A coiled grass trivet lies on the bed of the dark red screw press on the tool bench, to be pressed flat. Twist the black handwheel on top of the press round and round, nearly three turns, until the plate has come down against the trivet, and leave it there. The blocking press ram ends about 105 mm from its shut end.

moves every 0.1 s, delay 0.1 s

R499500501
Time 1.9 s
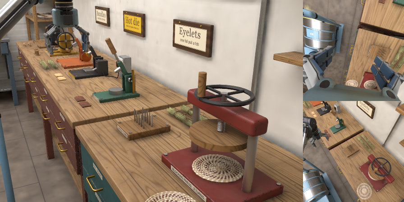C520 R419560549500600500588500547120

R503499498500499499500
R508499493499497497493
R519498483498492494500
R530497472496488491493
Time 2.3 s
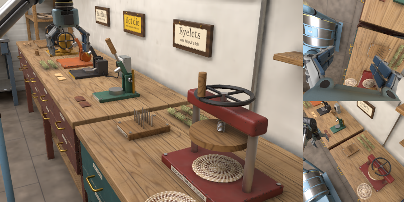C520 R424560546505600499585497552113

R536495464496486490500
R536495464496485489493
R536495462495484488500
R536494462495484488494
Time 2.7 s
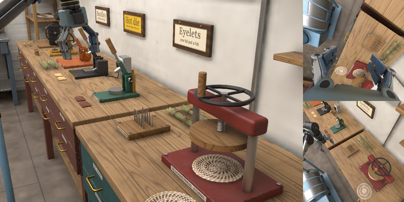C520 R442558528523597496568487573100

R536494462495485488500
R536495462495485487494
R535495462496485487500
R536494462496485488494
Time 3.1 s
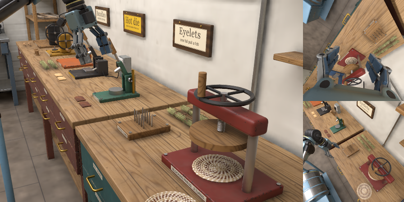C520 R456556513538593498549482585092

R536495463495485488500
R536495463495484488494
R536495463495484488500
R536496463496485487494
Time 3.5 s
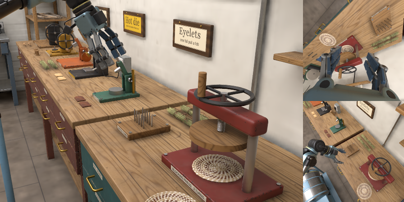C520 R474554495554584504522482596078

R536496464496485487500
R537497464495485488494
R538498465495485488500
R539498465496485488500
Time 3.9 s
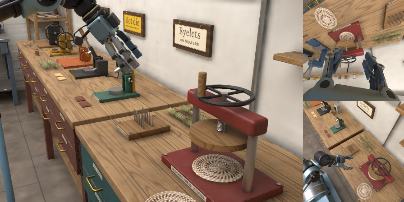C520 R489553481565575512500485599070

R539499467496485487500
R540500468496485487500
R540502470496485488500
R541502472496485488500
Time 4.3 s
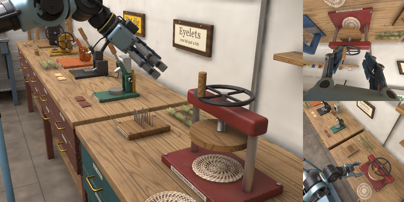C520 R509554466573563526472494596070

R535502478496488490500
R525502485497492493500
R513501493499496496500
R505500498
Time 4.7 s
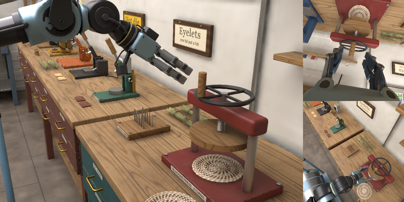C520 R518555460575557532461499592070

R500500501499500499500
hold
R499499502500500500496
R505502505
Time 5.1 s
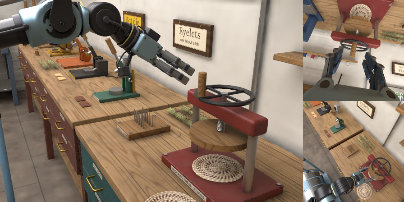C520 R518555460575557532461500592069

R513508508500500500487
R521513511
R526515513500501500488
R526514513
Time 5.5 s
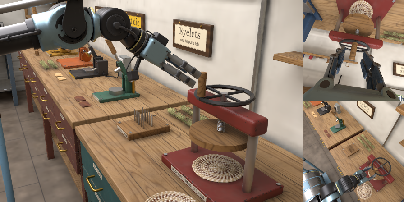C520 R528560464576557532461500592046

R522512511500500500492
R515509508
R508505505
R503502504
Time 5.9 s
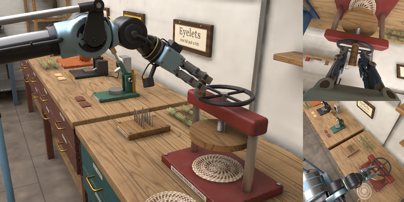C520 R534564467576557532461500592040

hold
hold
R499499501499500500460
hold
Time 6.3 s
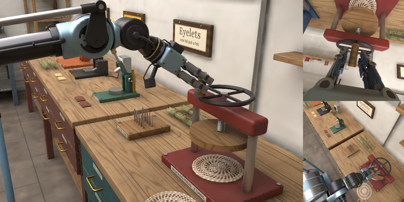C520 R535564467576557532461500592027

R499500502500500500500
hold
hold
hold
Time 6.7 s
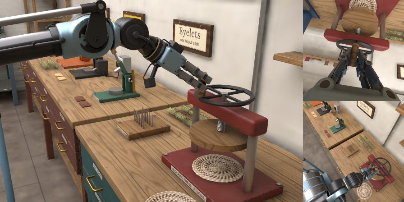C520 R534564467576557532461500592024

R497500506
R495500513
R492500527
R494500538
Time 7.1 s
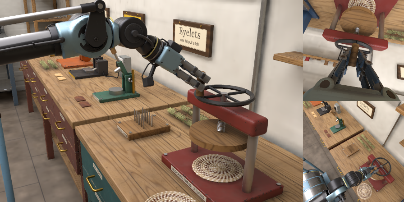C520 R532564473576557531462500593024

R500500544
R508500543
R518500540
R526500537
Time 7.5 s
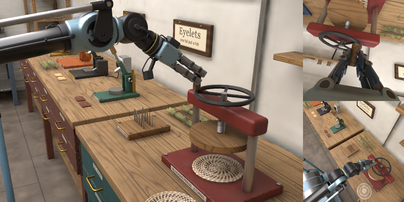C520 R535564488576557531462500593024

R533500530
R539500524
R543500516
R545500509
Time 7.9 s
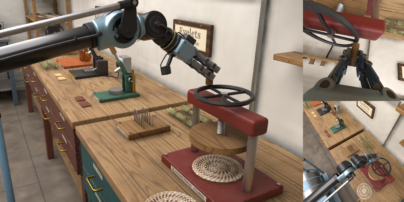C520 R553564498575558532461499592024

R544500500
R542500493
R539500485
R535500479
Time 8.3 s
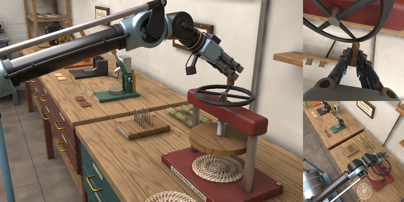C520 R568564495575558531462500592024

R530501473
R524501469
R514501464
R506501461
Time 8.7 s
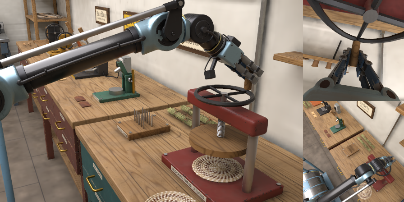C520 R578564480576557532461499592023

R495501460
R485501462
R476500465
R469500470
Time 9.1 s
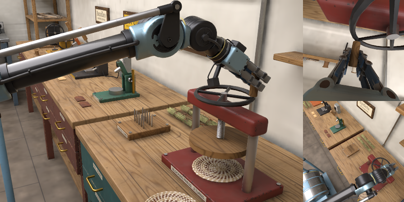C520 R574564466576557532461500592023

R462499476
R457499483
R454499492
R453499499
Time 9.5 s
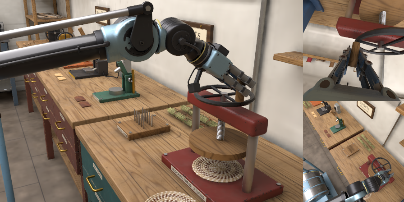C520 R558564457576556531462500592024

R454499508
R456499515
R461499523
R467500528
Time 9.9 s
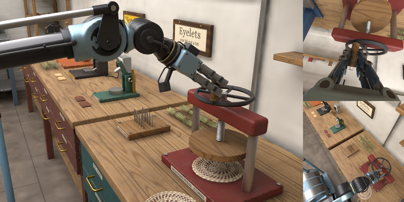C520 R539564463576556531462500592024

R473500534
R480500539
R489500542
R499500543
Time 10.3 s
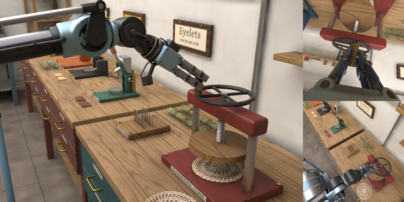C520 R532564478576557530463501593024

R509500543
R518500540
R526500536
R533500531
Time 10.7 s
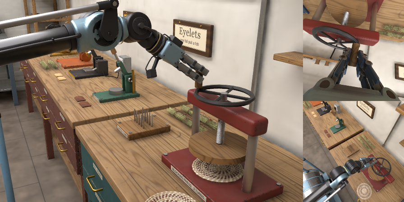C520 R538564492575558532462500592024

R539500523
R542500516
R544500507
R544500500
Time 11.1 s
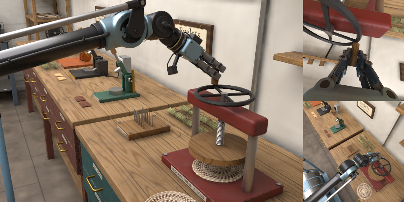C520 R558564499575558532461500592024

R543500492
R539500487
R529500487
R521500489
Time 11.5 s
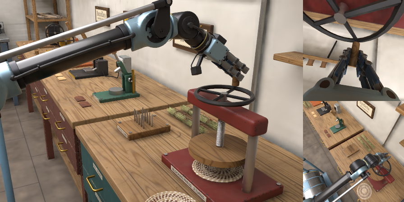C520 R571564493575559531461500592023

R512501495
hold
hold
hold
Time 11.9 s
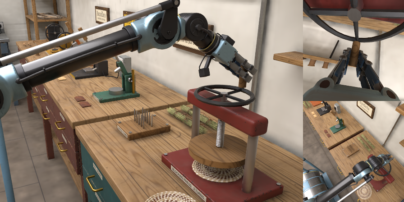C520 R573564491575558532461500592023

R506501499
R509501493
R513501481
R513501469
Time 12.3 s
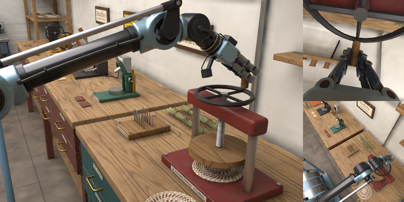C520 R576564487575558532462500592023

R507501461
R498501460
R488500461
R478500463
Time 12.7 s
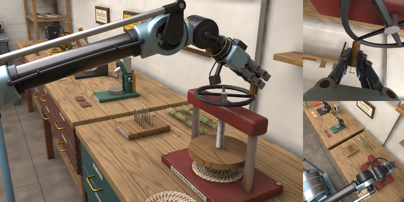C520 R577564470576557532461499592023

R470500468
R463500474
R458500482
R454499489
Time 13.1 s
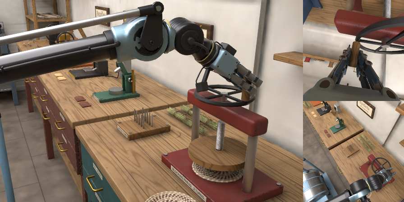C520 R563564458576556531462500592024

R453499498
R453499506
R456499514
R459499521
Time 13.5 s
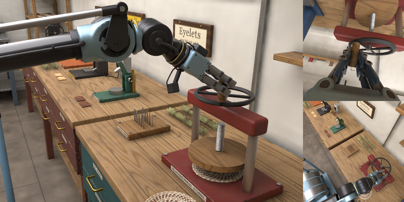C520 R543564460577556531462500593024

R464499527
R470499533
R479499538
R487500542
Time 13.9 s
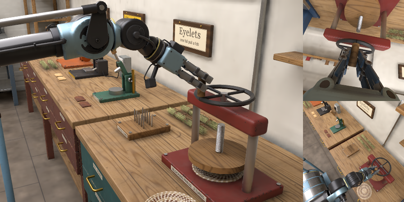C520 R533564473576557531462500593024

R498500543
R508500543
R518500541
R525500536
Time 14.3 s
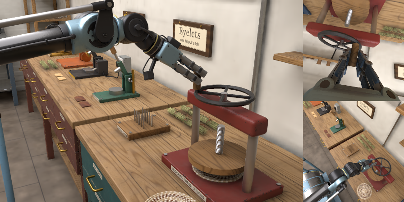C520 R537564490576558531462500593024

R533500531
R539500524
R543500516
R545500508
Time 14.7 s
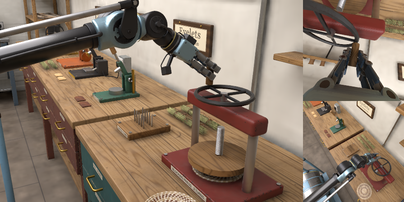C520 R553564499575558532462500592024

R545500499
R543500492
R540500483
R535500477
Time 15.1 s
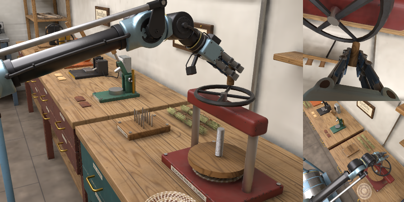C520 R569564495575558532461500592024

R529500470
R522500466
R513500462
R504500460
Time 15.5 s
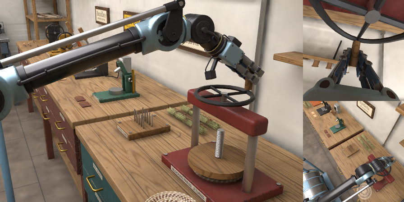C520 R579564479576557532461499592023

R493500460
R483500462
R474500465
R467500470
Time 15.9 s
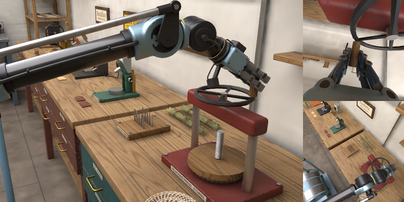C520 R573564465576556532461499592023

R460500477
R456499485
R454499494
R454499502
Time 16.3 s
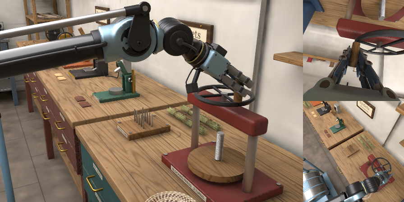C520 R554564457576557531462501592024

R457499509
R463499513
R477499510
hold
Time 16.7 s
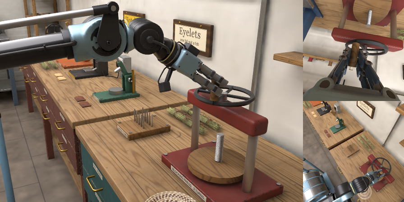C520 R542564460576556532462500592024

hold
R499499501500500500500
hold
hold
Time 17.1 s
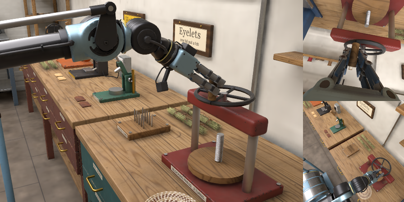C520 R542564460576556532461500592024

hold
hold
R498499501
R496499502499500501500
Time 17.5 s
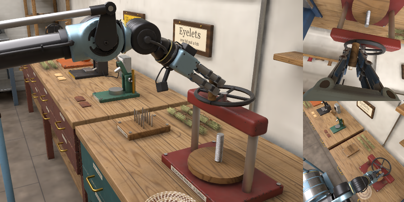C520 R542564460576556532461500592024

R494499502
R499499500500500500500
R500499499
hold
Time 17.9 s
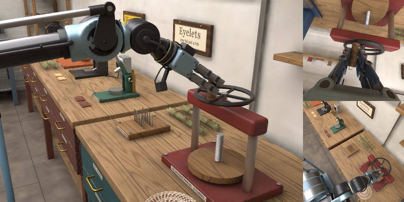C520 R542564460576556533461500592024

hold
hold
hold
R498499500499500501500
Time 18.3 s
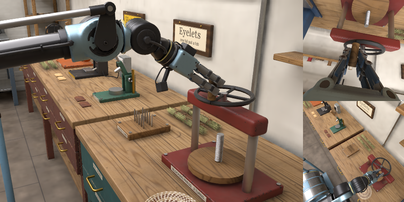C520 R542564460576556533461500592024

R496499501498500502500
R494499502
R492499503498500502500
R499499501500500500500
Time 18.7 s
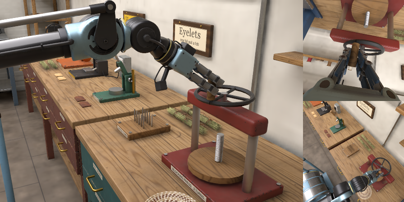C520 R541564461575558531461500592024

R500499498500500500500
hold
hold
hold
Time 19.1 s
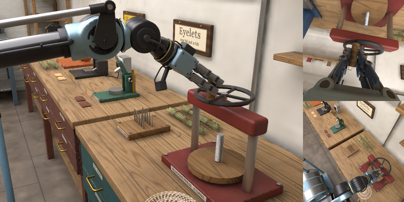C520 R541564461575557532461500592024

hold
R498499499499501501500
R497499499
R495498501498501501500
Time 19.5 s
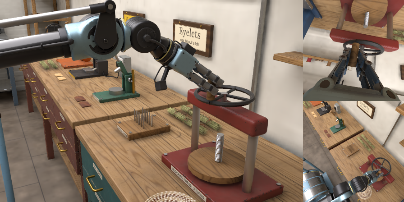C520 R541564461575558532461500592024

R493498502
R492498503
R492498503
R492498503
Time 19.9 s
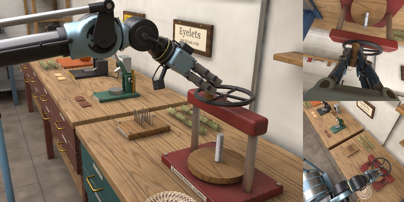C520 R540564462575558531462501592024

R492498503
R492498504
R492498504
R492498504
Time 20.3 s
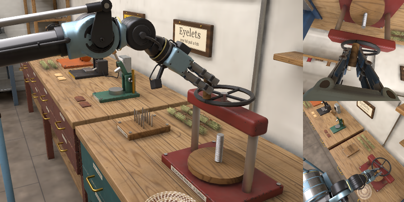C520 R538564463575558531462501592024

R492498505
R492498505
R492498506
R498499501500500500500
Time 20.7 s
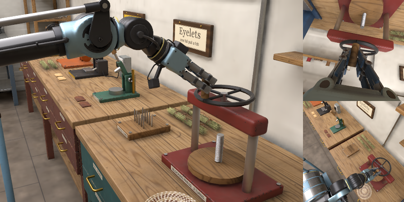C520 R537564464576558530462501593024

R498498500
hold
hold
hold
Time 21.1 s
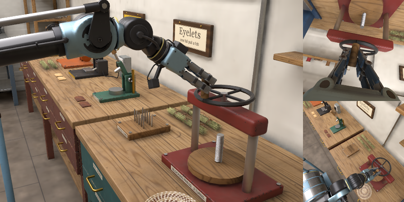C520 R537564464576558531462501592024

hold
R499499501
hold
hold
